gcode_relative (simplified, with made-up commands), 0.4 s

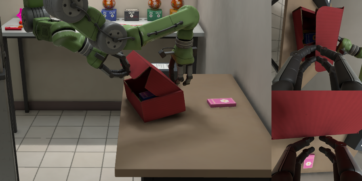R 546 -13 103, 1 22 -98, -3 97 22, 12, tips 18 -14 147, 18 14 147, -18 13 146, -18 -14 146. L 340 -11 165, 82 0 -57, 57 0 82, 0, tips 18 4 145, 18 -7 146, -18 -6 146, -18 4 146. Base. Camera -13 -1379 625, 26 90 -36, 96 -28 0

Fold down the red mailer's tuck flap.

T1 G91 G1 X-26.1 Y-0.1 Z21.0 A0.0 B0.0 C0.0 S13.2
T1 M100 (index) 0.0 0.3 -0.9
T2 G91 G1 X8.1 Y-0.8 Z-19.8 A0.0 B-3.3 C-0.1 S0.0
T2 M100 (thumb) 0.0 -1.2 -1.2
T2 M100 (index) 0.0 3.9 -2.4
T2 M100 (middle) 0.0 4.4 -1.8
T2 M100 (ring) 0.0 -2.7 -2.2
